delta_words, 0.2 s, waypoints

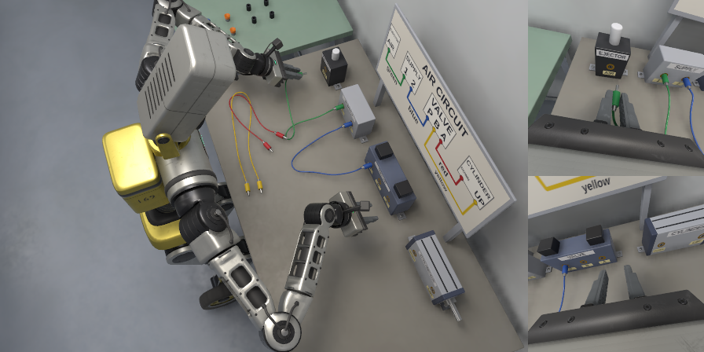R 246 1225 424, 72 64 25, 33 0 -94, 30. L 61 1271 925, 79 59 18, 23 0 -97, 14. Base. Camera 1364, -3 91 40, 100 4 0

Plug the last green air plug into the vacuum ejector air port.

R down 1 L right 10 down 10 away 10 tipaway 0 close 14 B500500500
